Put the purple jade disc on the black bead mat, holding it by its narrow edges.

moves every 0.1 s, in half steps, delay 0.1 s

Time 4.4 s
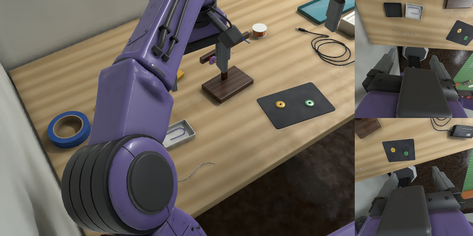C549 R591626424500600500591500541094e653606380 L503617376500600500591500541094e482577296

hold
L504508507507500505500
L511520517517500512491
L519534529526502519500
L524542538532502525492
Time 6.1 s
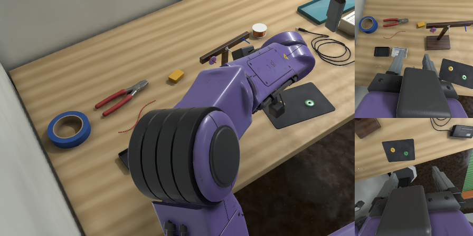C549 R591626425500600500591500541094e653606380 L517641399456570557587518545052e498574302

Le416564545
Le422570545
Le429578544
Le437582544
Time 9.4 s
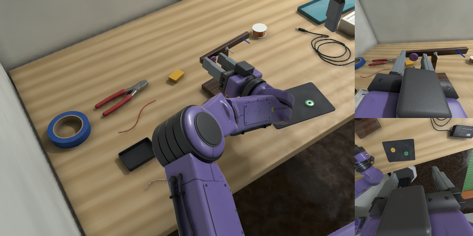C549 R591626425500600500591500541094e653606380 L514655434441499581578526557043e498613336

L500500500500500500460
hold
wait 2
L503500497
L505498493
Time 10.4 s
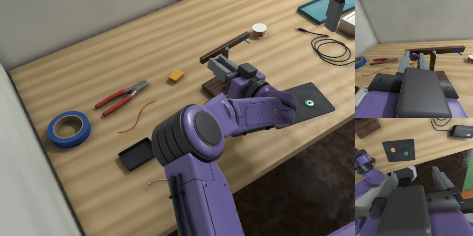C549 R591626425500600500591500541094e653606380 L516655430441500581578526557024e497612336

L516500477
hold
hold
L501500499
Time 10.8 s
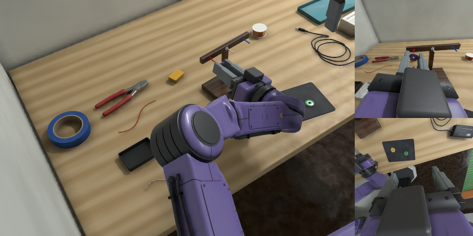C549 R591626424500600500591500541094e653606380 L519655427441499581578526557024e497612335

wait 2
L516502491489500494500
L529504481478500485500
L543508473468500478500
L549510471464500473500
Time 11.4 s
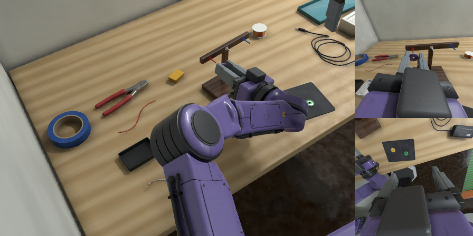C549 R591626425500600500591500541094e653606380 L521656426441508580579526555024e497610335

L552512471463500472500e496492496
L553516472462500470500e497496497
L552518474460500472500e499504501
L553520475460500472500e503506503
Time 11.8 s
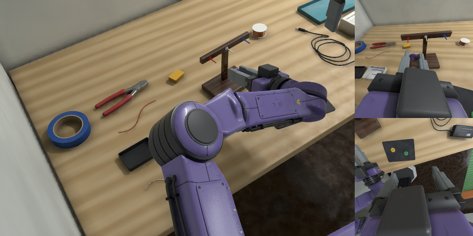C549 R591626425500600500591500541094e653606380 L530658421444534576583525550024e497609334

L553520475460500472500e505510506
L553522475462500470500
L552524477462500470500
L552526479462500470500
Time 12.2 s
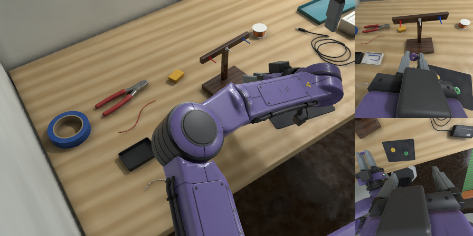C549 R591626425500600500591500541094e653606380 L539661417452558565587521545024e498610335

L552530479462500470500e514524512
L550532481461500473500e514530512
L547534481461500473500
L546536482463500472500
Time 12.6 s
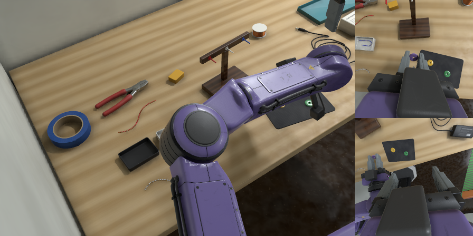C549 R591626425500600500591500541094e653606380 L547666413463578550590516541024e501614337

L545540483462500470500
L540544485462500470500
L536548486462500470500e519546515
L532550487462500470500e518550513
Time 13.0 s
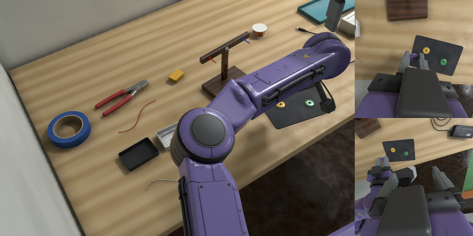C549 R591626424500600500591500541094e653606380 L554672411475591533592511538024e503618339

L526550490462500470500e521554514
L519546494463500472500
L510540496467500476500
L506532497474500481500
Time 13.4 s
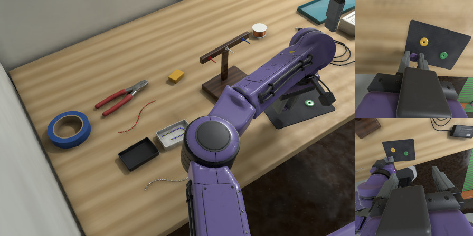C549 R591626425500600500591500541094e653606380 L559681409493599509593503537024e508628341

L501520499483500488500
L501510499
hold
hold
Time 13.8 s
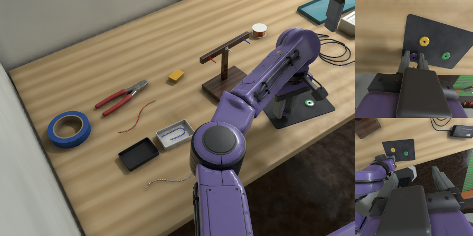C549 R591626425500600500591500541094e653606380 L559684409500600500593500536024e510631341

hold
L499508501
L499516501
L500522500
L500520500
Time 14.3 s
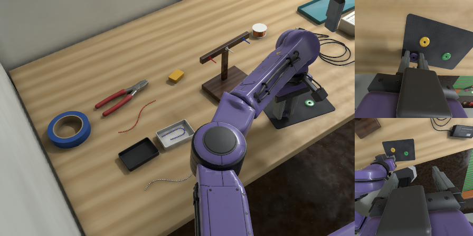C549 R591626425500600500591500541094e653606380 L559686409500600500593500537024e510632341

L499514499
L499510499
hold
hold
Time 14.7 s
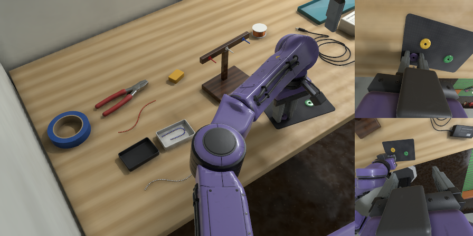C549 R591626424500600500591500541094e653606380 L559688409500600500593500536024e509632341

L500504500500500500510
hold
hold
hold
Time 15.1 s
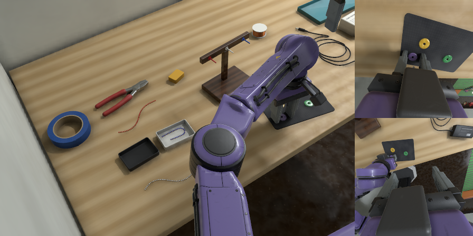C549 R591626424500600500591500541094e653606380 L559688409500600500593500536034e509632341

L500502500
L500492500
L499478499
L496448496e493480498
L490422493500500500540e486466494
L479400484500500500540e473454492
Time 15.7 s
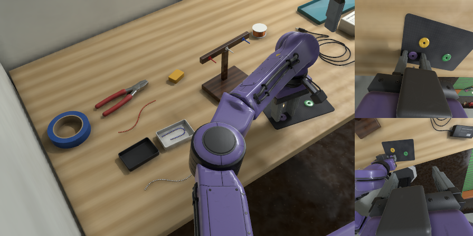C549 R591626425500600500591500541094e653606380 L559684409500600500593500536038e508629341

L470392476501500501540e460444486
L463396466e448444482
L460412463
L469442472
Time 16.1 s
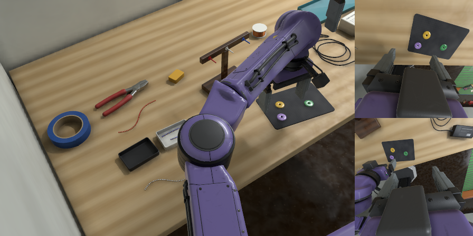C549 R591626425500600500591500541094e653606380 L554667405500600501593500536094e501620339

hold
hold
hold
hold
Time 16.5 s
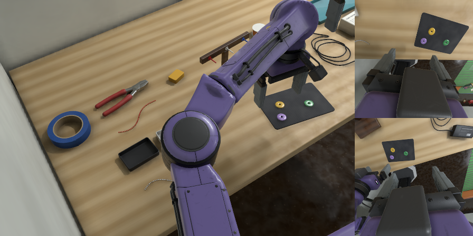C549 R591626425500600500591500541094e653606380 L551661402500600501593500536094e498618338

hold
hold
hold
hold
